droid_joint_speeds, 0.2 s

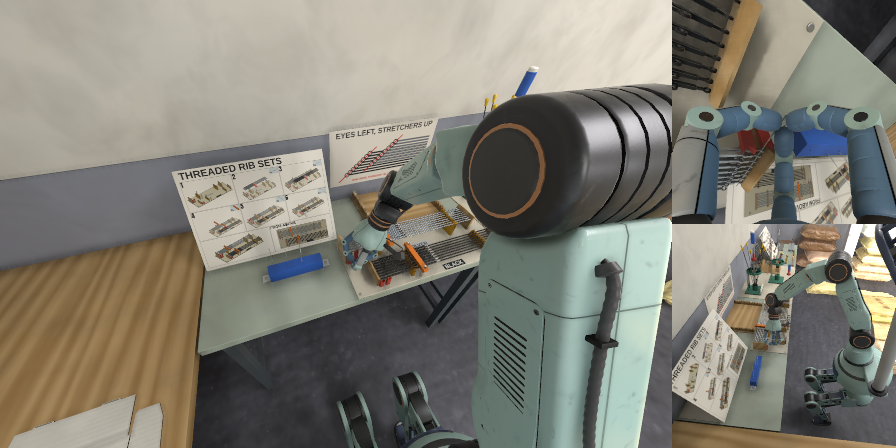R joints 11 14 109 32 55 -122, 432 21 47, -3 41 -91, 0 91 41, 6, tips 0 -11 133, 9 5 132, -9 5 132. Torso joints 66. Base. Head -18 45. Camera 86 185 586, 67 -22 -71, -31 -95 0

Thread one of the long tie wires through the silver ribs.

[0.00, 0.00, 0.00, 0.00, 0.00, 0.00, 0.93, 0.000, -0.005, 0.000, 0.000, 0.000, 0.000, 0.000, 0.000, 0.000, 0.000, 0.000, 0.000, 0.00, 0.00, 0.00]
